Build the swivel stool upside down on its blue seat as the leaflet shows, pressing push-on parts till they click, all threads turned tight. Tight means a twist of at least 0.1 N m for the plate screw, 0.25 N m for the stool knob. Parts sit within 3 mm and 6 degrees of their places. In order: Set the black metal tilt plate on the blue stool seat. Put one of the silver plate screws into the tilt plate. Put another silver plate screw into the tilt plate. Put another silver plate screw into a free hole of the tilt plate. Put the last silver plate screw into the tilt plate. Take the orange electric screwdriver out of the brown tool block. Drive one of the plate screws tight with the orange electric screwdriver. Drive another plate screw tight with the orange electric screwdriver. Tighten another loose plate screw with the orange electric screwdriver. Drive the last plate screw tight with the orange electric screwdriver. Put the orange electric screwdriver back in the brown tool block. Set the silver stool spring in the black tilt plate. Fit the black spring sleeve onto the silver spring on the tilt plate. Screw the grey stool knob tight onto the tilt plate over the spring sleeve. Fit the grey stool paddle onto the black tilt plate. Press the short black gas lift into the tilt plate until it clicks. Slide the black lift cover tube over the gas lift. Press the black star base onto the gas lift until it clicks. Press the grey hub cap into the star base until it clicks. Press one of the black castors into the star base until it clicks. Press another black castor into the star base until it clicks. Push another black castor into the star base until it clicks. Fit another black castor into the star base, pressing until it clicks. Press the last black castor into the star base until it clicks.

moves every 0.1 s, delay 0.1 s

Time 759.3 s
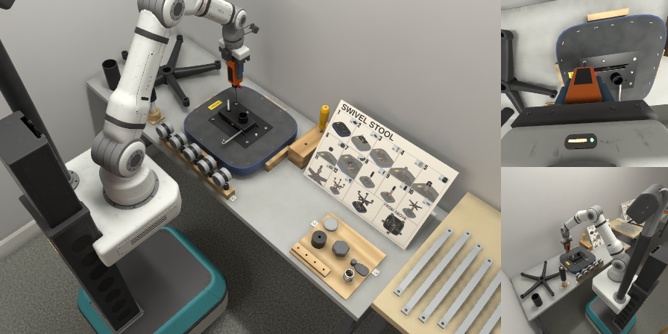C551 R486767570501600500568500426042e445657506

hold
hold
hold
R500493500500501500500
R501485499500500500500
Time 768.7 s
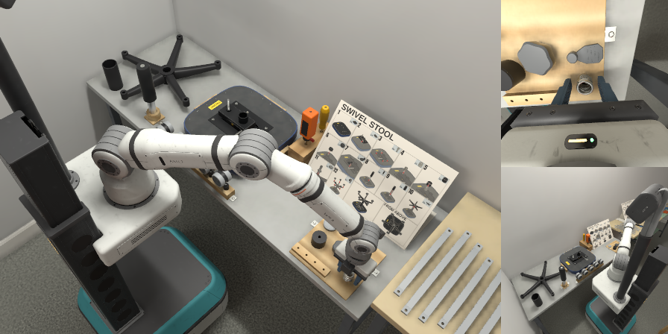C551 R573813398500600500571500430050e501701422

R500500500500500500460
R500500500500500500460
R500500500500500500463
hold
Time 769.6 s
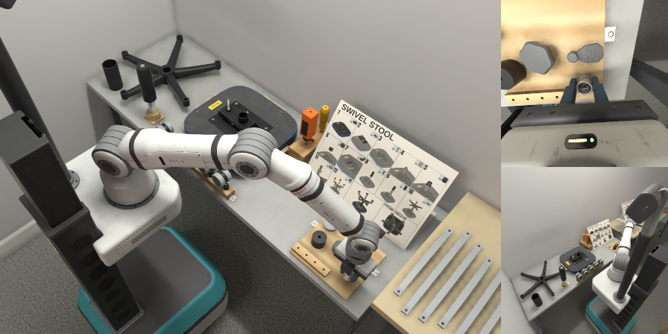C551 R573809398500600500571500430029e500698422

R486462523
R478464539
R471470552
R467478559
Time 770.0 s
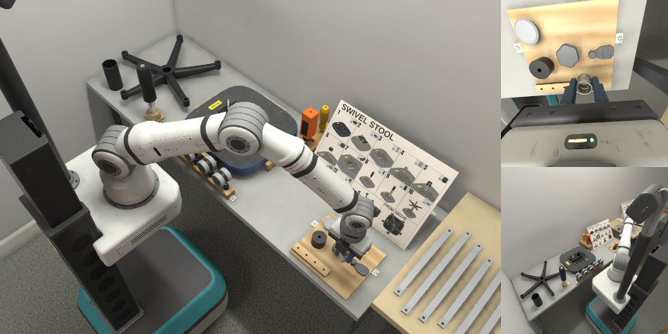C551 R566796409500600500571500430029e496685427

R465481561
R465484562
R465485562
R465487563
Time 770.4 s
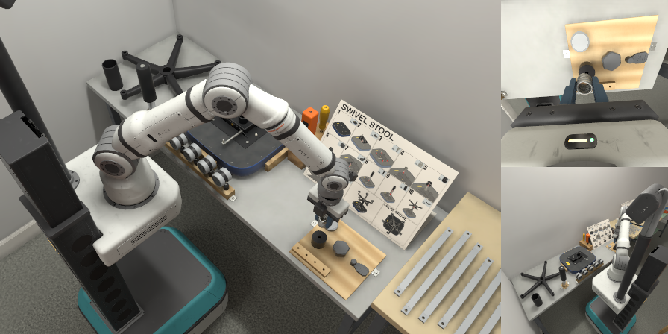C551 R553789434500600500571499430029e487669441

R465487562
R465487562
R465487562
R465487563
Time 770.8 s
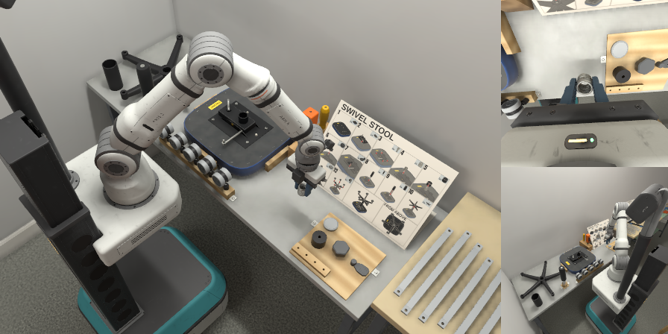C551 R539784459500600500571500430029e478658454

R465486563
R465486562
R466486562
R466487563
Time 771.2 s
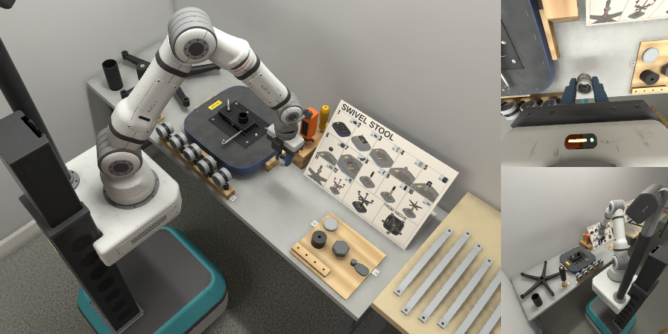C551 R524779484500600500571500430029e467651466

R466487563
R465487563500500500500
R465487563
R465488563
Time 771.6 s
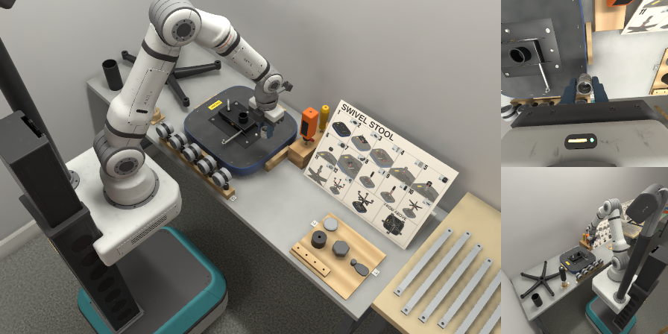C551 R510774509501600499571499430029e457648476

R466489563
R466491564
R466494564
R466500562
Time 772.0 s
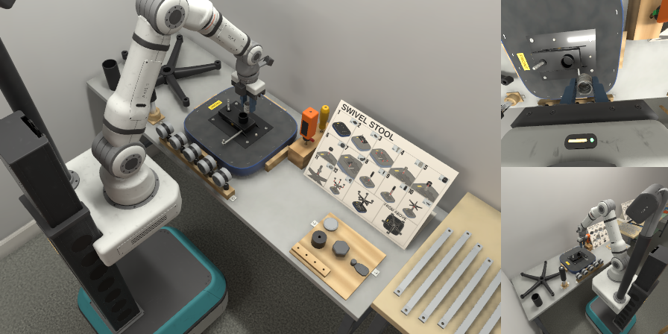C551 R496769534500600499571499430029e449647486

R469506557
R477514543
R486519527
R494517513
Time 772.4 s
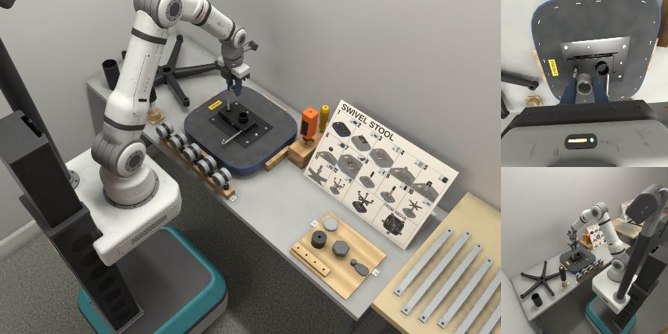C551 R485773554500600499571499430029e445651498

R498512505
R499506501
R500502500
hold
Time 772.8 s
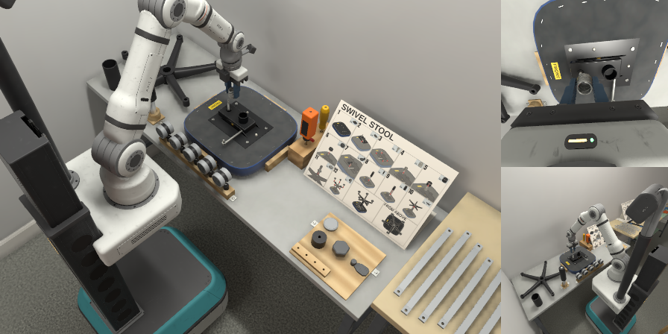C551 R484777556500600500571500430029e446654502

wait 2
R492503500
R485508499
R486518499
R494527500
R499530500
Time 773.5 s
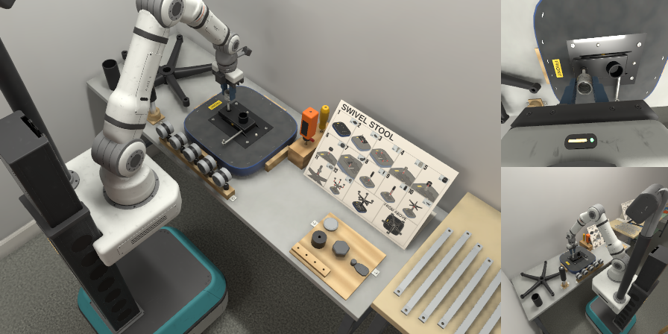C551 R480780556500600500571500430029e445655503

R500526500
R500518499
R500512499
R500506500
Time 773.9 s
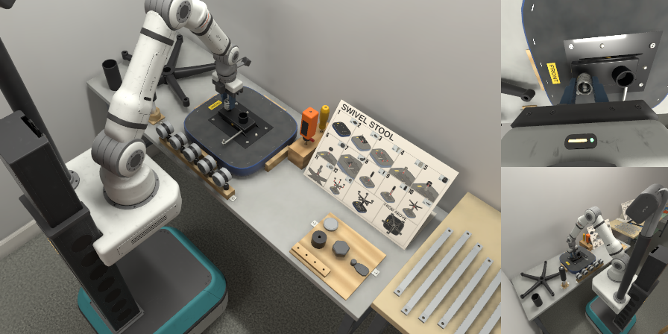C551 R480792556500600500571500430029e448661509

R500504500
hold
hold
hold
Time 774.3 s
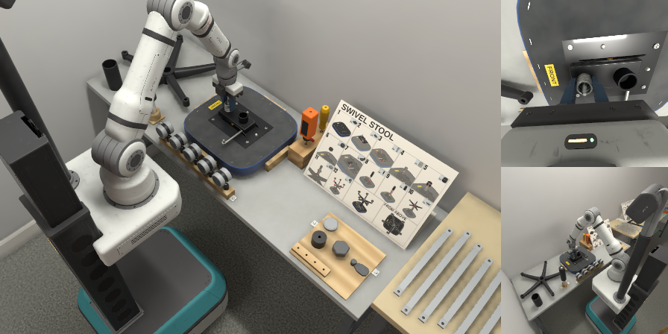C551 R480793556500600500571500430029e449661510

R500499500500500500515
hold
hold
hold
hold
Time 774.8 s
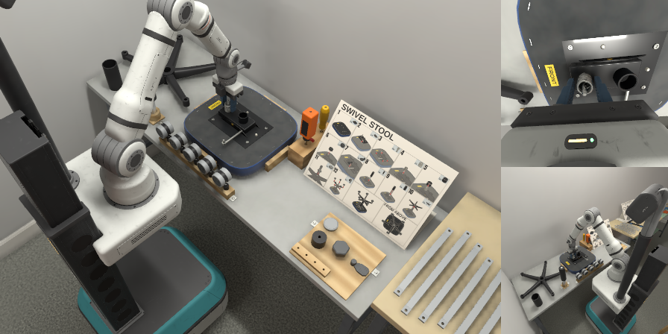C551 R480793556500600500571500430042e449661510

hold
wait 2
R500494500
R500486500
R500475500
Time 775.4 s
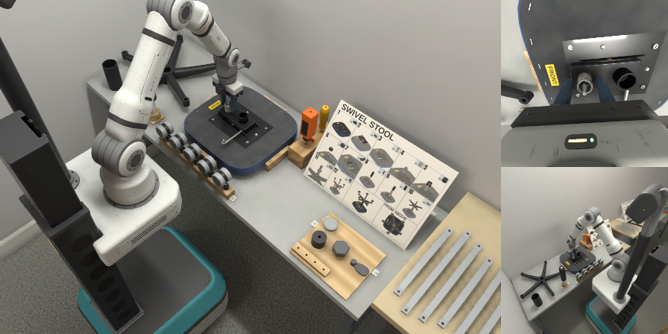C551 R480792556500600500571500430044e449661509

R500469498
R505466490500501500500
R512468479500502500522
R523476462500502500500
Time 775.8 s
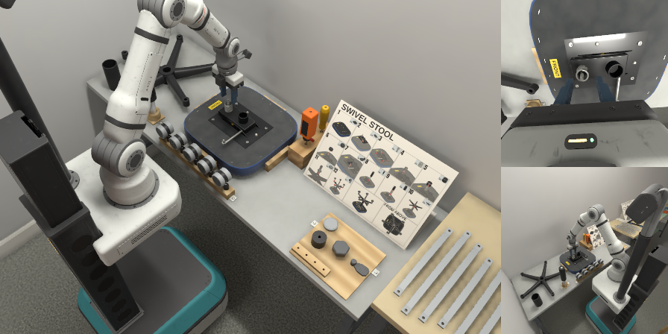C551 R481780554500600500571500429044e445655503

R530486448500503500500
R534496440500504500500
R535501439500504500500
R535506439499504500500
